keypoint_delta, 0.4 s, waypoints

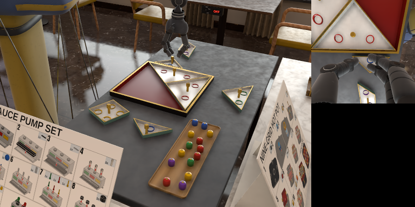R 111 637 1492, -2 100 1, -88 -2 48, 23, tips 0 -24 177, 15 22 178, -15 22 178. Base. Camera 737, 1 53 85, 100 -2 0

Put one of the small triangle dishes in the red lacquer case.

R496513570502500508504502490t500500500i500500500m500500500 B500500500
